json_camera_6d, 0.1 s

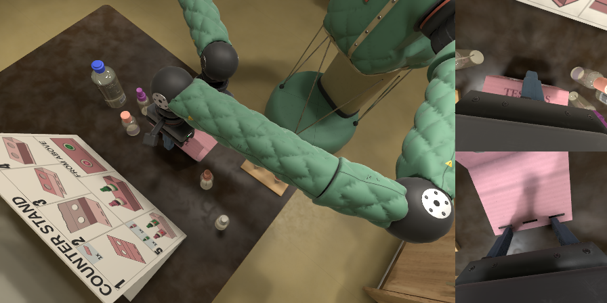R -63 -111 805, -21 48 85, -77 -61 16, 80. L -154 -20 706, -22 50 84, -78 -61 16, 0. Camera 731, 9 -35 -93
{"right": {"position": [-0.063, -0.111, 0.805], "rotation": [-0.598, 0.623, -0.505, -0.773, -0.615, 0.157], "gripper": 0.080}, "left": {"position": [-0.154, -0.020, 0.706], "rotation": [-0.590, 0.613, -0.525, -0.776, -0.611, 0.158], "gripper": 0.000}}

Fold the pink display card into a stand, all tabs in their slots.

{"right": {"position": [-0.065, -0.109, 0.809], "rotation": [-0.596, 0.615, -0.517, -0.773, -0.613, 0.163], "gripper": 0.080}, "left": {"position": [-0.141, -0.038, 0.706], "rotation": [-0.610, 0.638, -0.470, -0.770, -0.618, 0.160], "gripper": 0.000}}
